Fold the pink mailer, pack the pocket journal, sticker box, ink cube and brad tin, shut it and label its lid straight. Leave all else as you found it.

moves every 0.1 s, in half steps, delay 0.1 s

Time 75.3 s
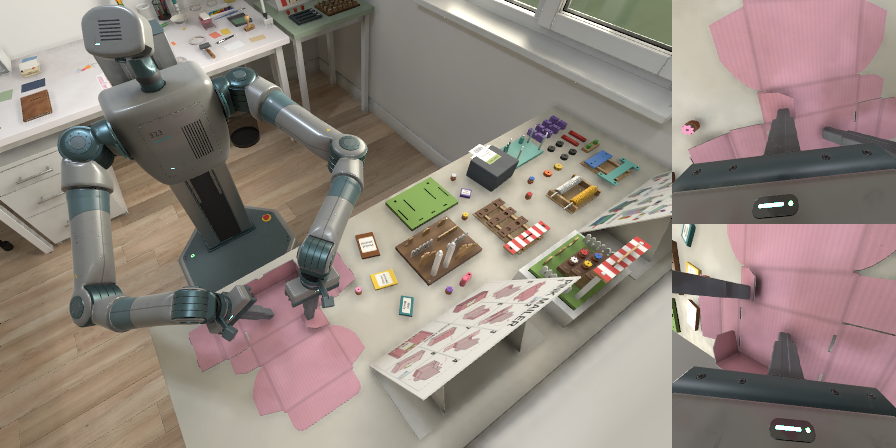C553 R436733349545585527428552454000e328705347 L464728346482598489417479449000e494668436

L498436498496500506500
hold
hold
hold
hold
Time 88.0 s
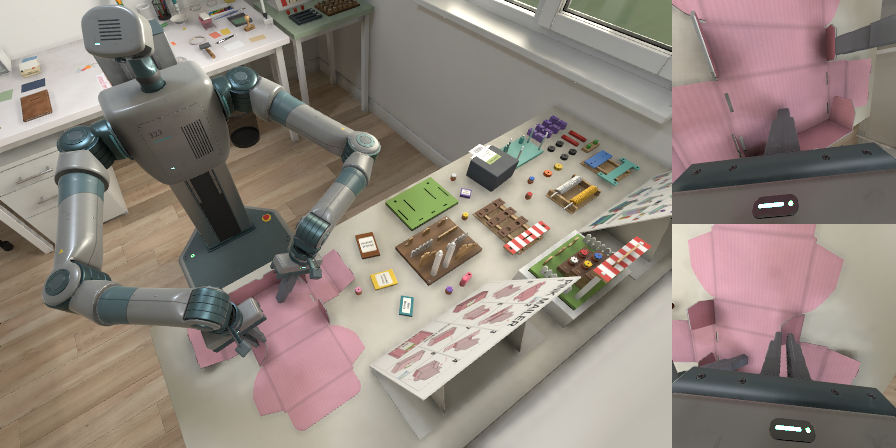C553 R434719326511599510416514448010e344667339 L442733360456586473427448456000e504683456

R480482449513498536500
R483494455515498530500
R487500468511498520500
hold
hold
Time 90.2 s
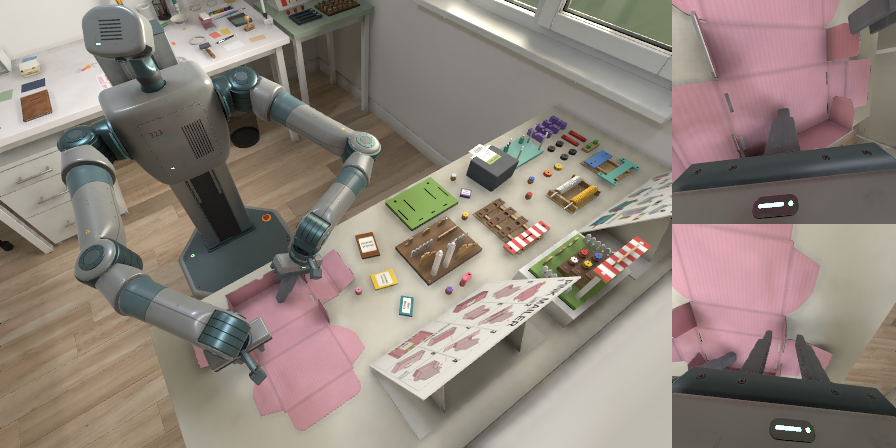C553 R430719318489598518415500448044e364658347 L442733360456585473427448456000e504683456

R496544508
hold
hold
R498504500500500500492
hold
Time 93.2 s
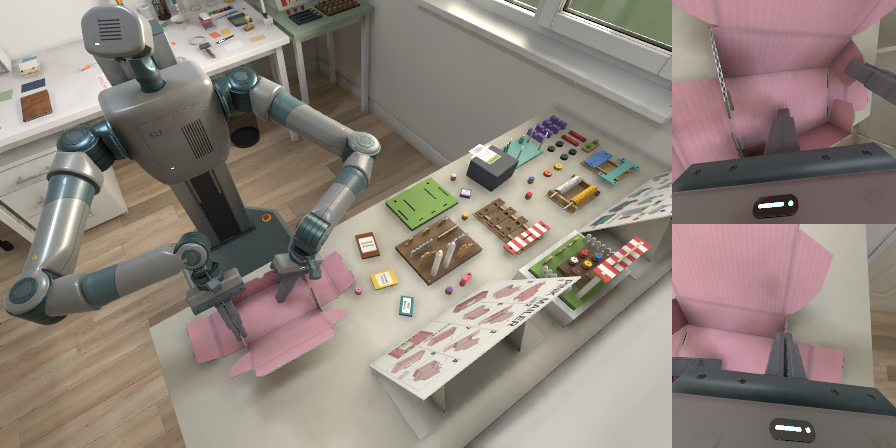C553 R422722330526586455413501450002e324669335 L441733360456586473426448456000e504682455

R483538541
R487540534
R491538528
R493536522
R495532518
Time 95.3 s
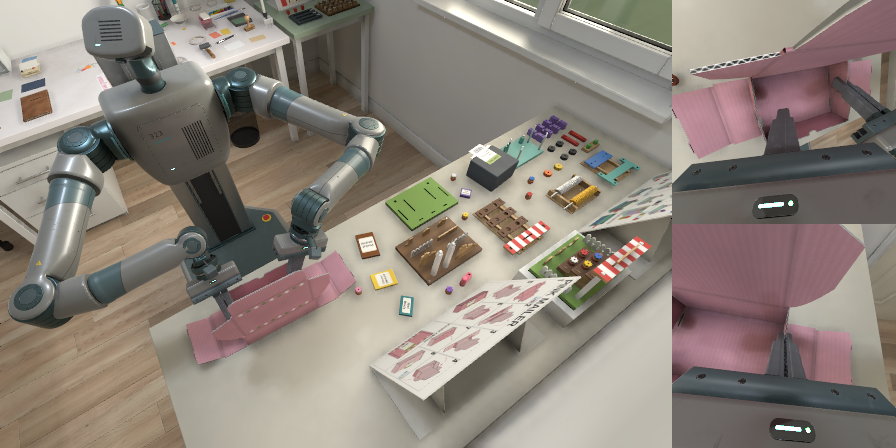C553 R418727337531580449414500449002e321675336 L454715366472594479416465458000e507668455

L652492569513496460500
L654514569513498464500e526472555
L648538567513498468500e524490557
L642556564513498472500e520504551
L610586549511498478500e513522540
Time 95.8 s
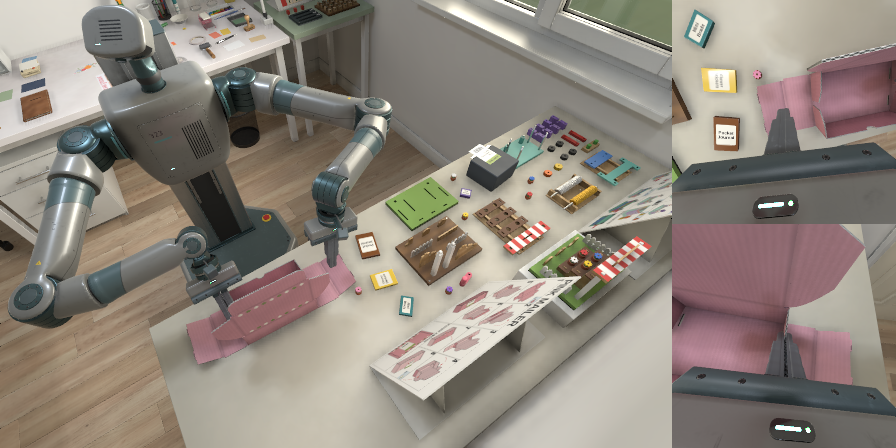C553 R418727337531580448414500449002e321674336 L483716379496599486411490455000e513660466

L573612532507498484500
L537602517
hold
L504528504
L500508502
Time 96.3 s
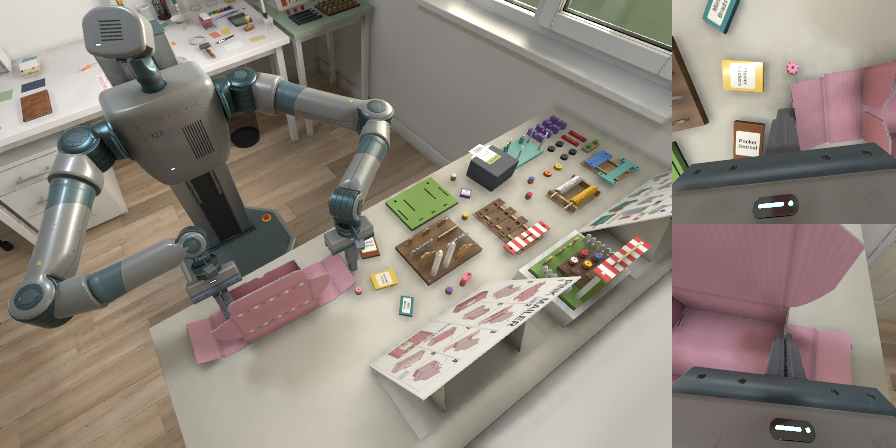C553 R418727337531580448414500449002e321675336 L495733384504599491411500454000e514665472

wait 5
L496496500
hold
hold
hold
L486498500502498500500
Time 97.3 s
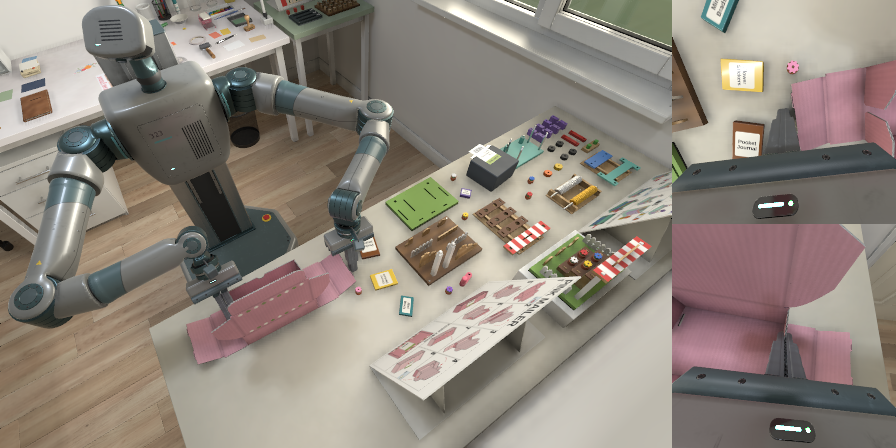C553 R418727337531580448414500449002e321675336 L495733384505599490411500453000e514666472

L472494499502496500500
L452474488
L437450474
L427430464
L421426460500500500514
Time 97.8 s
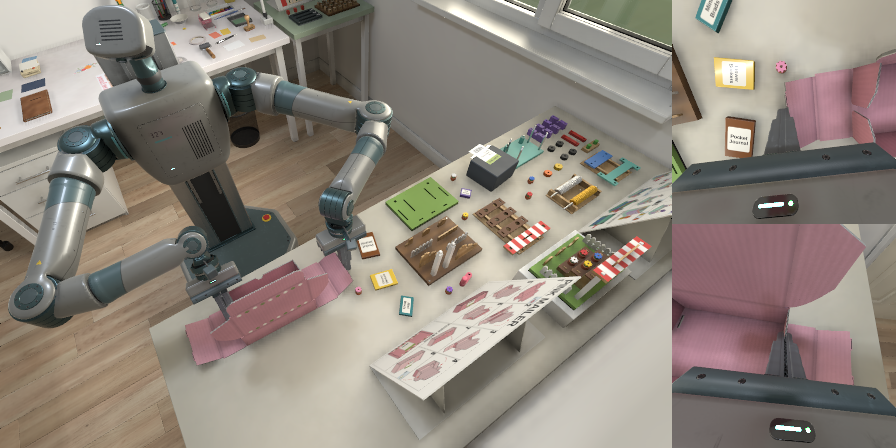C553 R417727336530580448413500451002e321675336 L488727381505599491412501452000e513663467

L425428460
L433432466500500500530
L445436470
L447448474498500502513
L445466472
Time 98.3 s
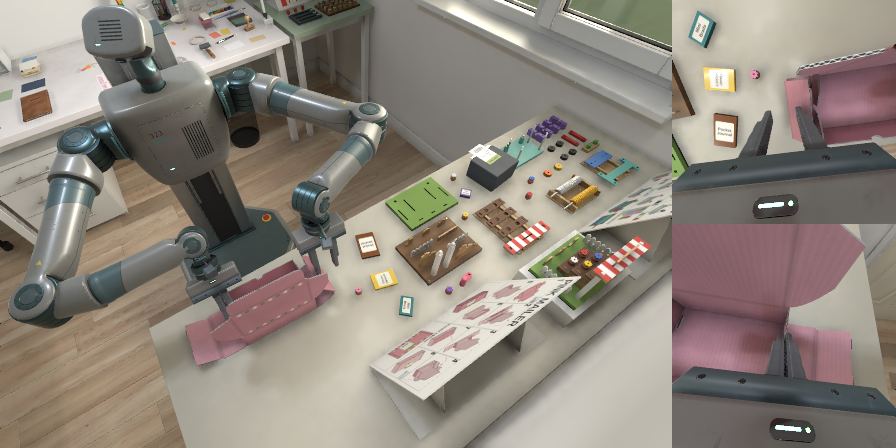C553 R418728336530580448413500450002e321675336 L476715375506600492412501452055e509658458

L439486468
L439506468500500500500
L439522468
L449534474
L457542477498500498500
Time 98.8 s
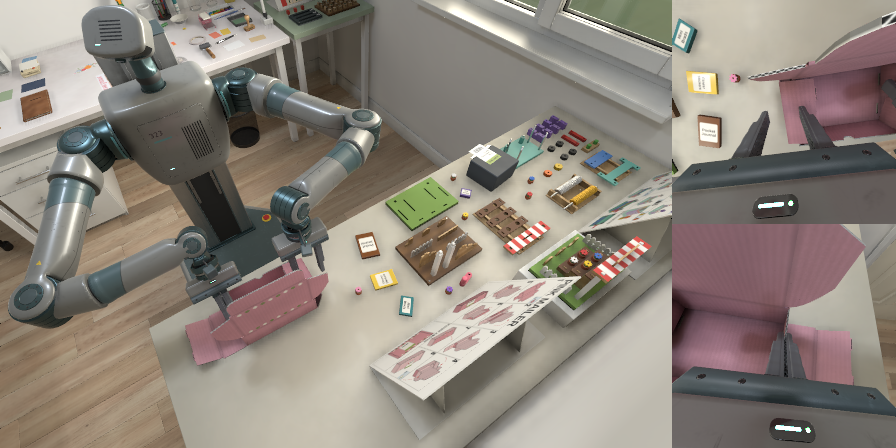C553 R418728336530580448413500450002e321675336 L465714369505599491412500452056e504656449

L470546487488500494500
L480550493476500487500
L490554500465500481500
L496554502459500477492
L502548504457502477500
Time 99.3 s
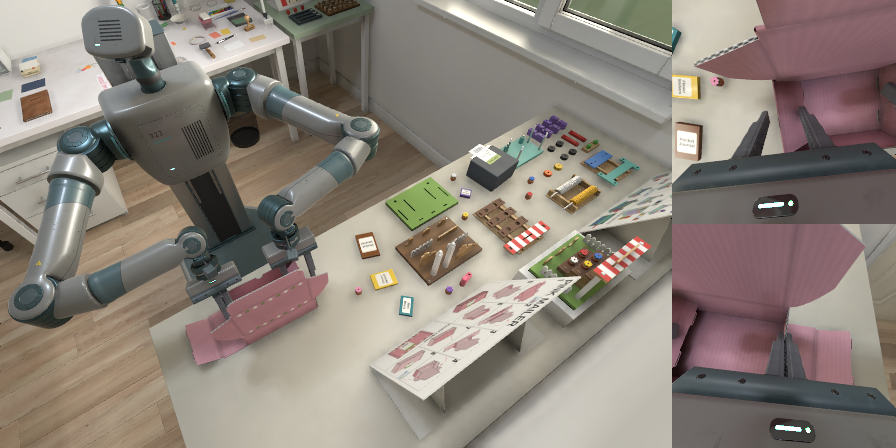C553 R418728337530580448414500450002e321675336 L460724366512597480413501452056e502662447

L504538504457502477464
L508526508459502477500
L508516508461500479460
L508508508472500485460
L508504508484500491460
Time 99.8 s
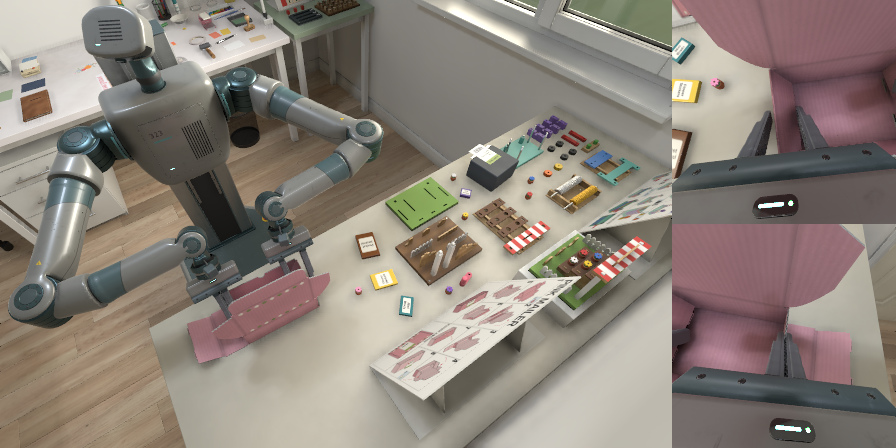C553 R419727338532580449415501448002e321675336 L460730367525585454412500452032e506669454

L504498506492500496490
L500496502498500498495
L500498502498500500494
L500498502500500500495
hold
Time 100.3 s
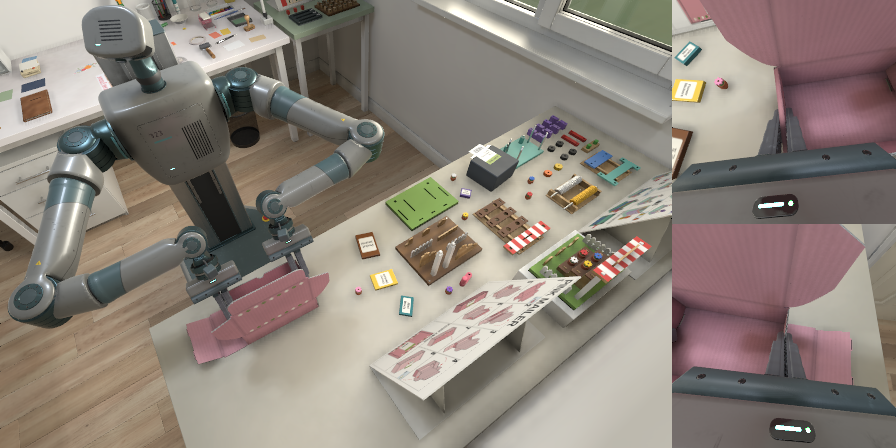C553 R418727337531580449414501449002e321675336 L461731367528582450412500452009e507672456

hold
hold
hold
hold
hold
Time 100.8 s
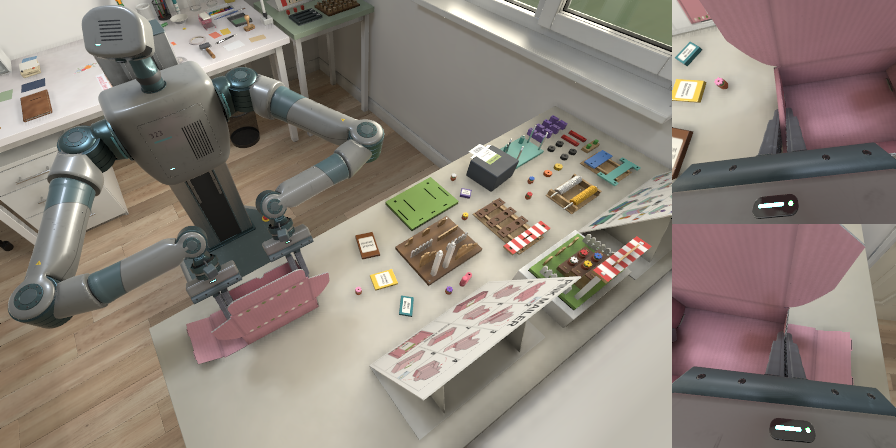C553 R418727337531580449414501449002e321675336 L462731367528582450412501452008e507672456

hold
L500496502
hold
hold
R498498502500500500500
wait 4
L498498502
hold
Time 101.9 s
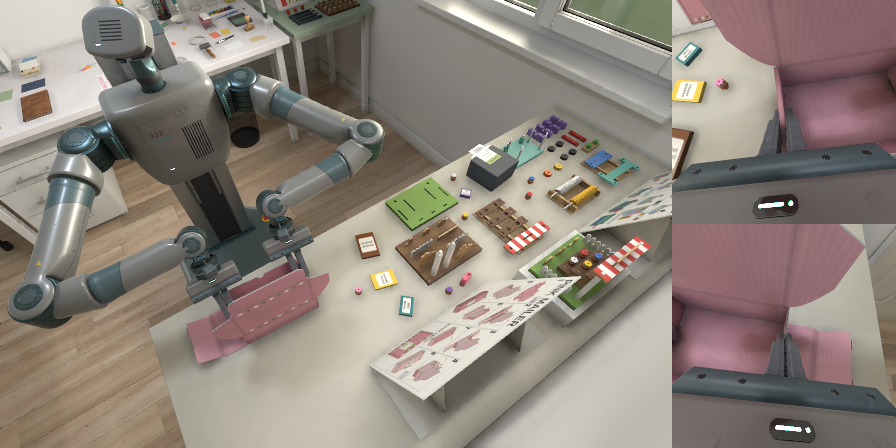C553 R418727337531580449414501449002e320675336 L462731367528582450412501452008e507671456

hold
R500498502500500500530
hold
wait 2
R498494502502500502500
R494480504510502508500
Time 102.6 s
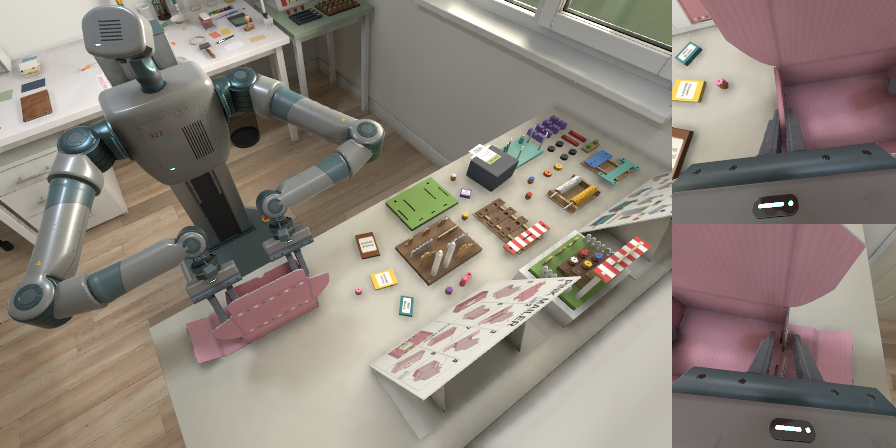C553 R418727337531580449414501449032e321675336 L462731368528582450412500452008e507671456

R492462506520504513500
R492446510527504517500
R490438514531504517500
R491434516533504519500
R499434520535504517492
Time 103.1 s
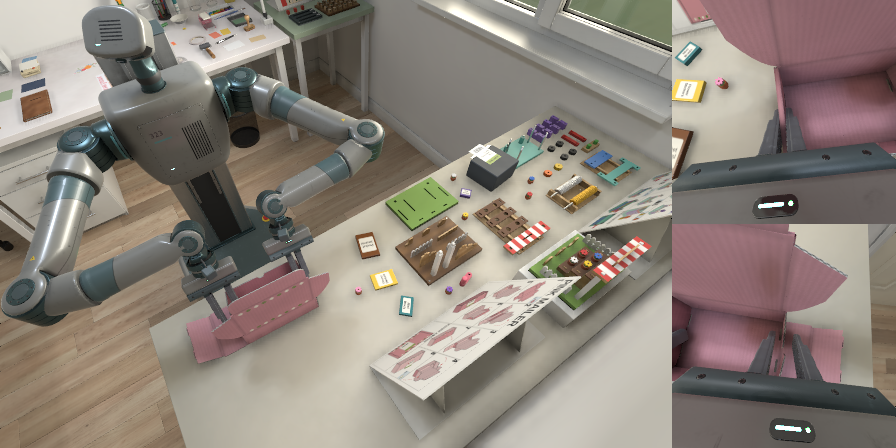C553 R417720338523589460413500451032e323668335 L462731368528582450412500452008e507671456

R535432531534500509500
R575436544534496497492
R608450561534492487500
R626466572531490479493 L500498502
R632482576529492477500
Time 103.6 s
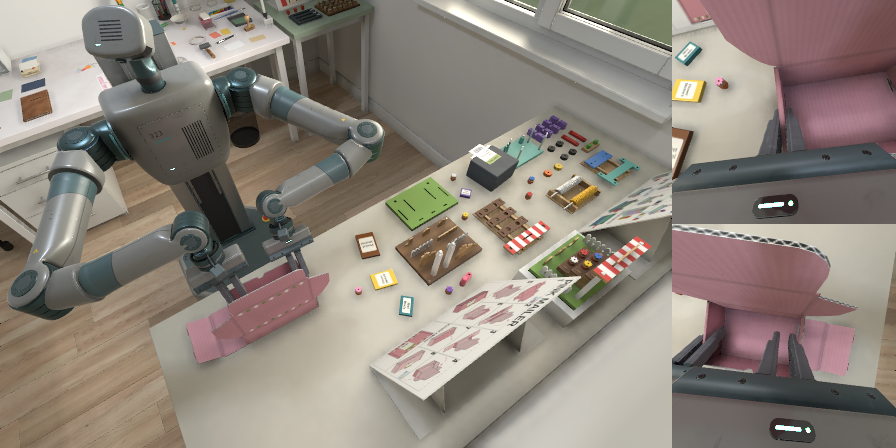C553 R427708346521596482414510450008e332661336 L462731368528582450412500452008e507671456

R634492576525492477497
R636500570521494479500
R636510562515494484497
R624530552514496486500
R605548543510498488500
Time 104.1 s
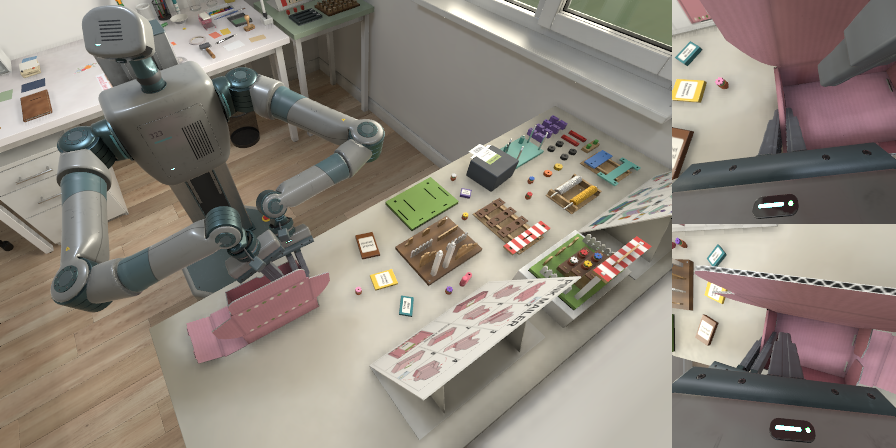C553 R454708359534594498418528449000e349665341 L462731368528582450412500452008e507671456

R569560528
R534560513
R508558504 L498500500
R496552498 L498502500500500500507
R494552498
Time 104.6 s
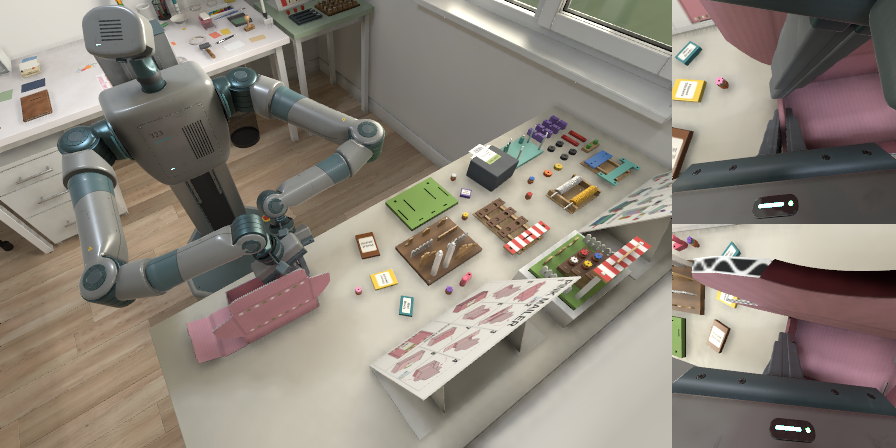C553 R465716363538592502420534450000e358671345 L462731368528582450412500452008e507672457

R494556498 L498500502
hold
hold
hold
hold
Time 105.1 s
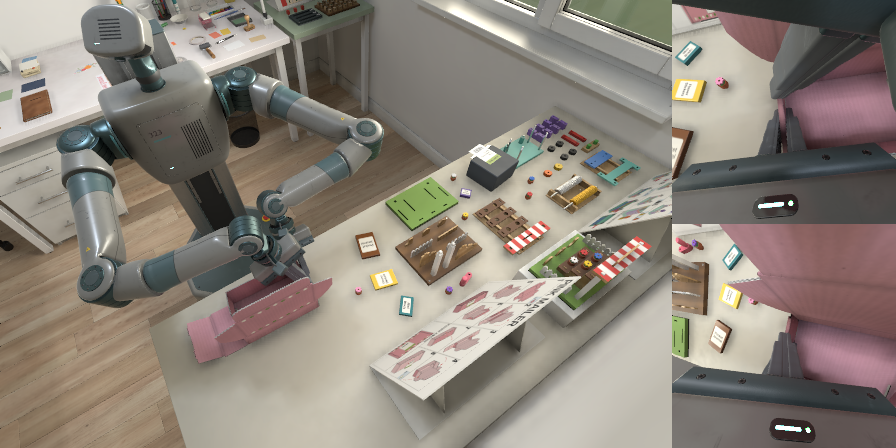C553 R465716363541591502421537450000e357673345 L462731368528582450412500452009e507672457

hold
hold
hold
L500500502500500500515
L500498502500500500509
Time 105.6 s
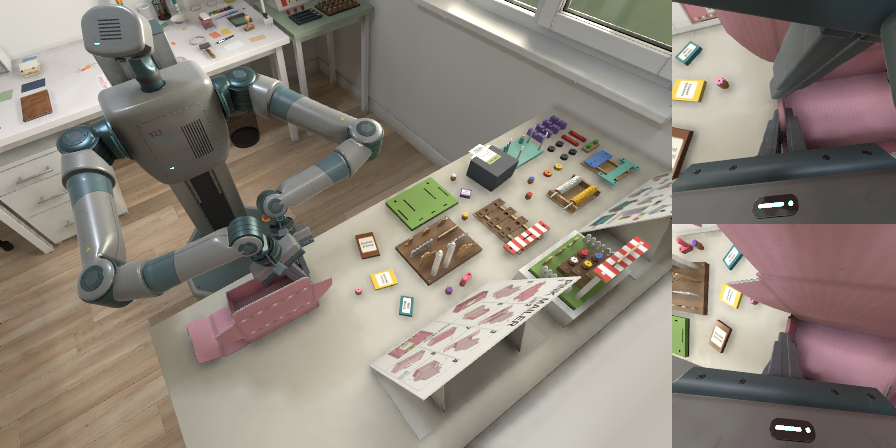C553 R465717363541591503421537450000e357673345 L462731368528582450412500452010e507672457

L500498500
R494554498
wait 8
L502502498
L502502496
hold
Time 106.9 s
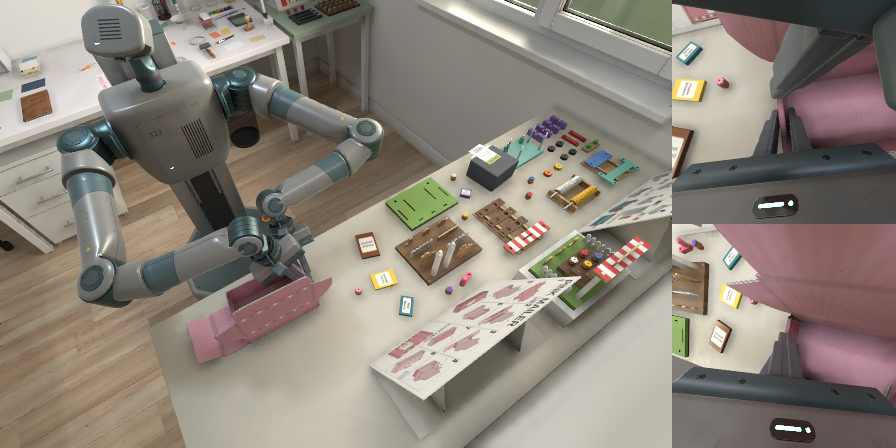C553 R465717363541591503421537450000e356673345 L462731368528582450412500452018e507672457

L502502498
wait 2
R494556498 L502502500500500500482
R494558498
L504502500
L500502498500500500497
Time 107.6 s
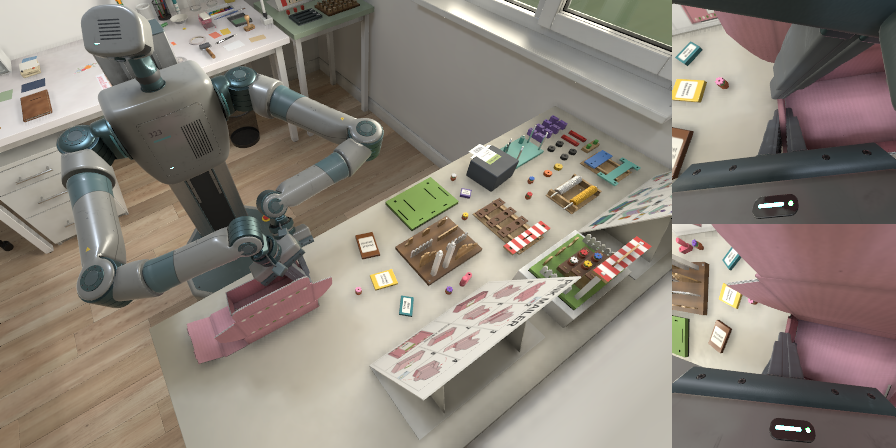C553 R465717363541591503421537450000e356673345 L462731368528582450412500452009e507672457

hold
L502502500
L502502500500500500506
hold
R494558498
L502502500500500500514
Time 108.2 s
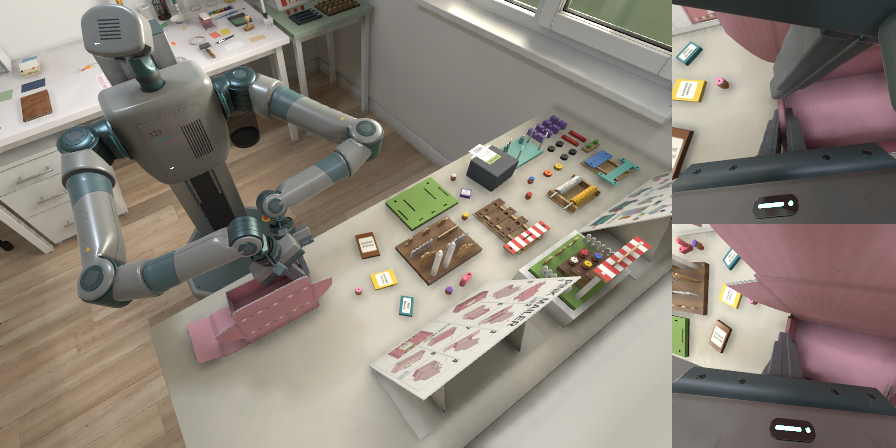C553 R465717363541591503421537450000e356673345 L462731368528582450412500452009e507672457

L502502500500500500509
hold
L500500498
hold
hold
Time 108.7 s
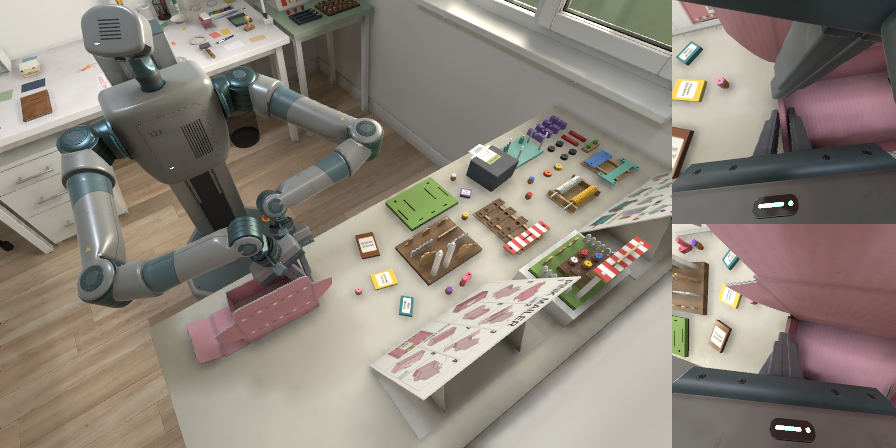C553 R465717363541591503421537450000e356673345 L462731368528582450412501452018e507672457

hold
hold
R494556498
hold
hold
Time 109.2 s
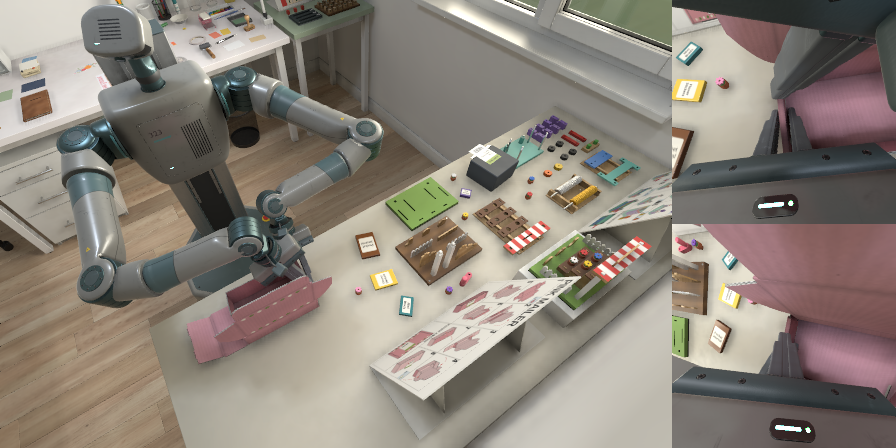C553 R465717363541591503421537450000e356673345 L462731368528582450412501452018e507672457

hold
hold
R498524500 L500500498500500502482
R496492500
R476464491496500510500
